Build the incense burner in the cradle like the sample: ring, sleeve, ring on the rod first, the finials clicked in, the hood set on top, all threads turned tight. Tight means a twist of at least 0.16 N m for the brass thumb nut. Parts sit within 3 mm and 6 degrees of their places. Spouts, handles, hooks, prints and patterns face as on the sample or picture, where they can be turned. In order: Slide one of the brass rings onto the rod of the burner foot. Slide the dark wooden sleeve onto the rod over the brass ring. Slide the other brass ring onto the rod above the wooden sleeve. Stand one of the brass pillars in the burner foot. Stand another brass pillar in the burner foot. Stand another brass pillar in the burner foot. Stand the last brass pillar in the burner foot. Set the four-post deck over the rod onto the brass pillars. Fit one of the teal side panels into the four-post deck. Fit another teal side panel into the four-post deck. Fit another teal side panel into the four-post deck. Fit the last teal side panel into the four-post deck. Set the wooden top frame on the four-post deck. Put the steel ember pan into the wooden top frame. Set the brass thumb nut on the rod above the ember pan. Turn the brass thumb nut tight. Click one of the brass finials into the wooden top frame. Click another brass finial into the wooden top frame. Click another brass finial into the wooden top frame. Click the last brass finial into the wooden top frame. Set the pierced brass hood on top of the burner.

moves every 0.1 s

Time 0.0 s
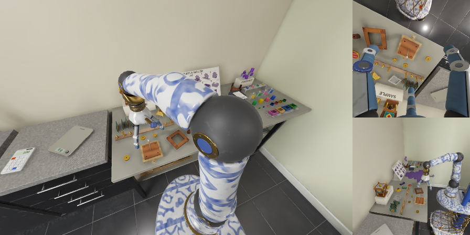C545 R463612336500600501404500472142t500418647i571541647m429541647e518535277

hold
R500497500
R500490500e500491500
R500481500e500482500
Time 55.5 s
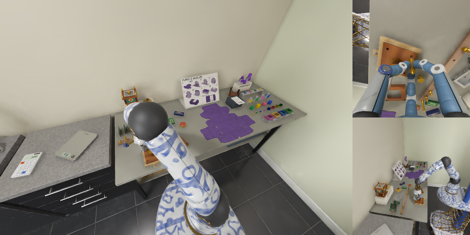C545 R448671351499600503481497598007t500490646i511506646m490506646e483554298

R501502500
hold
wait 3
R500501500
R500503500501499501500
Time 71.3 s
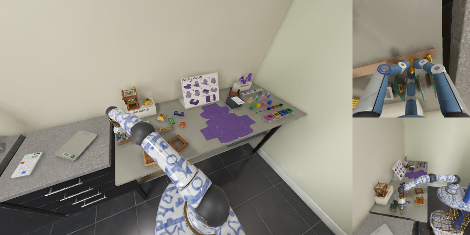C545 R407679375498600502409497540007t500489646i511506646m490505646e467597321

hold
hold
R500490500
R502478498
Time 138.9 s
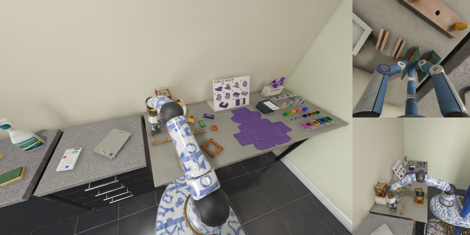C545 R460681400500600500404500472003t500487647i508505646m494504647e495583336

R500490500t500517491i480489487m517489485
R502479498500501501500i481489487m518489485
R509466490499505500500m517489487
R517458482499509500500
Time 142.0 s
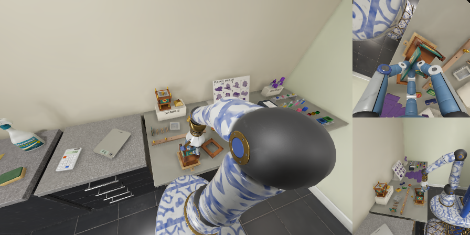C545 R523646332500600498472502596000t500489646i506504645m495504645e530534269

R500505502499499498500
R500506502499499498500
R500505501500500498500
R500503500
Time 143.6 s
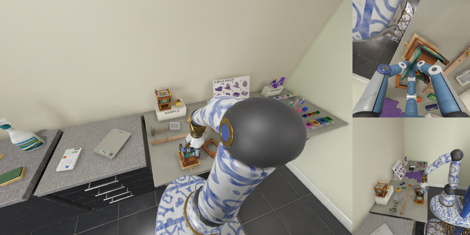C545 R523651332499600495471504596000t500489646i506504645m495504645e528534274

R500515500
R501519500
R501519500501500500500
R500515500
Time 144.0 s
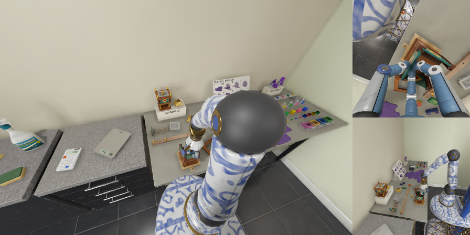C545 R524658332499600495470504595000t500489646i506504645m495504645e526535280

R500510500
R500505500
hold
hold
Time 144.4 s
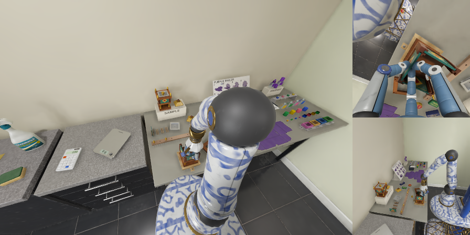C545 R523661332499600496470504595000t500489646i506504645m495504645e526535283

hold
Rt500508496i491495494m509494494
R500500500t500501500i499500500m501500500
Rt500499500i501500500m499500500
Rt500498500i501500500m499500500
R500500500t500498499i502500499m498500499
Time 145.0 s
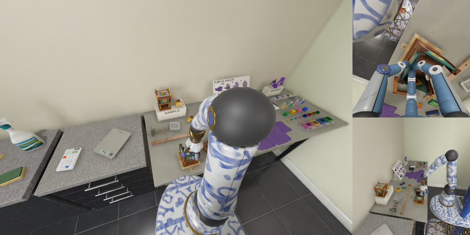C545 R523661332499600496470504595004t500487647i508505646m493505646e526535283

Rt500498499i502501499m498501499
R500498500
R500489500i501501500
R499479502500499500500i503501501m496502501
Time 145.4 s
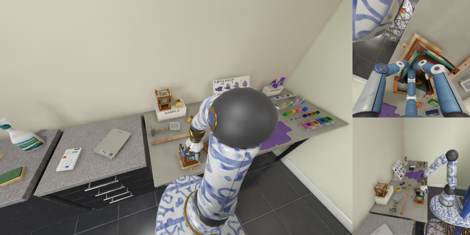C545 R523659332499600496470504595008t500485646i509506645m492506645e526535281

R492472507500496500500t500500501i503502501m495502501
R483471514500493500500i504502502
R474482523500490500500t500499501
R467495530500487501500
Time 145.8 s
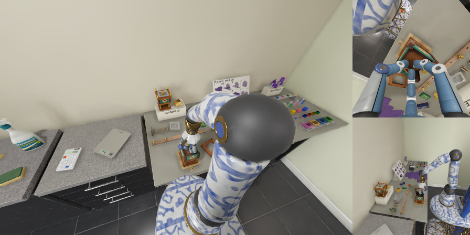C545 R517649338499600496461503592014t500485647i513508646m487508646e526535278

R462505534500483501500
R460508535501479501500
R457510537502472501500
R456511538502467502500
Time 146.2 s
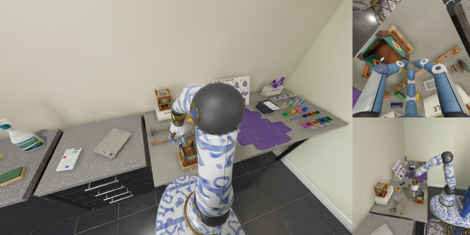C545 R501652352500600496435503576015t500484647i513508647m487508646e518539293

R457512538502464502500e476518535
R459511537502463502500
R459511536502463502500
R458511537502463501500
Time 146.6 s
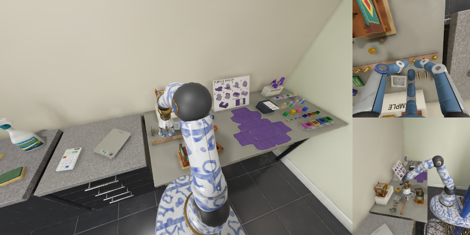C545 R483656368500600497406501533015t500484647i513508647m487508646e509547307

R456511539502465501500
R454512540502468501500
R457513539502474501500
R461514536501480501500
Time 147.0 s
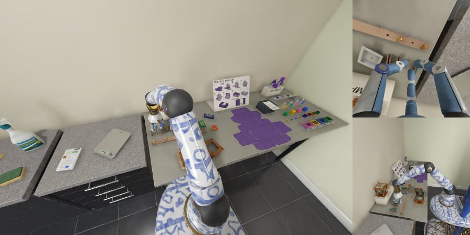C545 R464661383501600499401501489015t500484647i513508647m487508646e500561321

R465519532501485501500
R470525528502488501500
R480525518502492501500
R491521508
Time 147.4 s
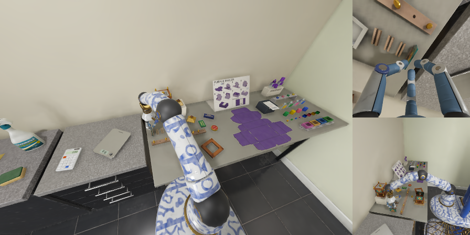C545 R452670394501600499404500471015t500484647i513508647m487508646e493577331

R499513502501499501500
R500507501
R500502501
hold
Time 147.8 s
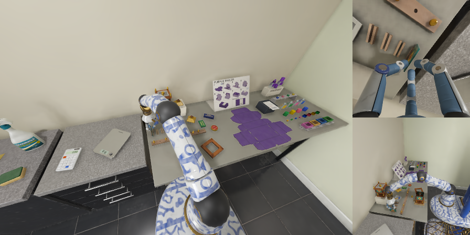C545 R451674395500600500404500471015t500484647i513508647m487508646e492579332

hold
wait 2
R500507499
R500515499500500499500t500503500i497498500m502499500
R499518499t500505500i496497500m504498500
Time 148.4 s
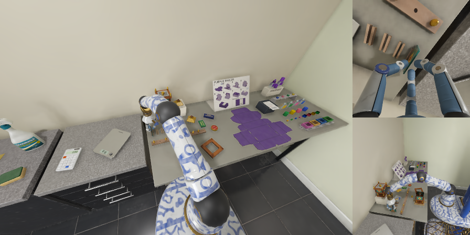C545 R451677395500600500404500471014t500484647i513508647m487508646e492580333

R499516500t500505500i495497500
R500509500t500505500i495497500m504498500
R501504500t500500499i499499499m504497500
Rm504497500
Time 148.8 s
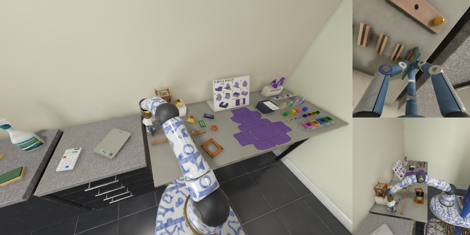C545 R451681395501600500404501471006t500489647i509506647m491506647e491582334

Rt500500499m504497500
Ri501500500m505497500
Rt500506497i493495496m507495495
R500498500t500512494i485491491m514491489
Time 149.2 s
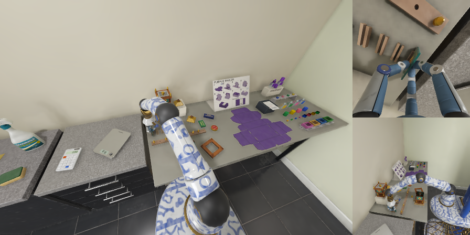C545 R451681395501600500404501471004t500488646i509505646m494505648e491582334

R500489500t500516491i480488486m519488484
R502477498500502500500i482489488m518489486
R512465492500508500500m517489487
R524457485500515500500i483490488
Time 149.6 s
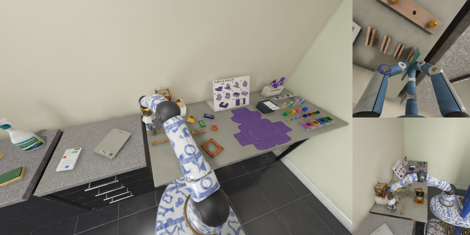C545 R453673393501600500403501475000t500489646i506504645m495504646e493576331

R535460478500523500500
R542467472499530500500
R545474470498535500500
R545479471498537499500
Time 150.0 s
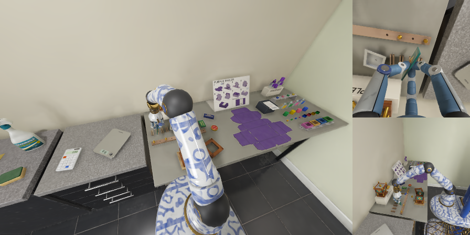C545 R469658383499600500401499515000t500489646i506504645m495504646e502557319

R543483473498538499500
R540485474498538499500
R539485474499537499500
R541485473499536498500
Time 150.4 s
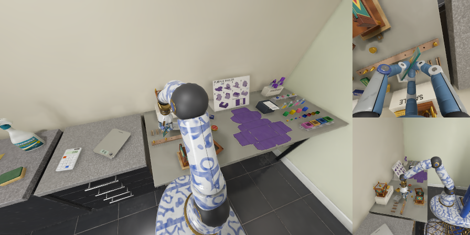C545 R486652372499600499423500563000t500489646i506504645m495504646e509547307

R545484471498535498500
R547483470498532499500
R543485472499525499500
R536487476499517499500
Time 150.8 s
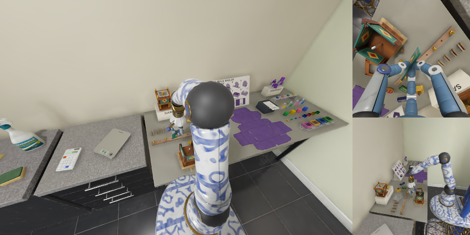C545 R504645361499600498457501590000t500489646i506504645m495504646e517539294

R531491480499511499500
R528495483499508499500
R519502489499505499500
R510508494499503499500
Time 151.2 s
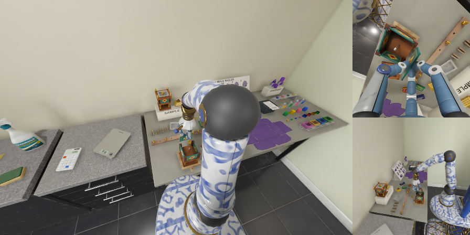C545 R515643354500600498469502595000t500489646i506504645m495504646e522536287

R504509498
R502505499500501500500
hold
hold
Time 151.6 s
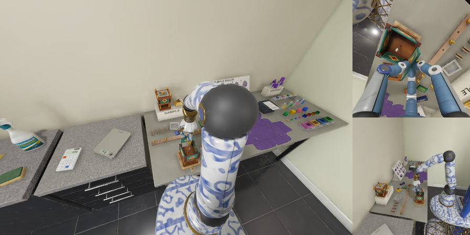C545 R517646353500600497471502596000t500489646i506504645m495504646e522537287

R500500500
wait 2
R500501500
R500503501499500498500
R500505502499500497500t500515492m517490488
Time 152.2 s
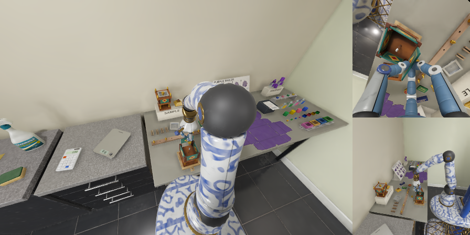C545 R517647353502600497471504596000t500489646i506504645m495504646e522537288

R499506502499500497500
R500505501
R500503500500500499500
R500503499
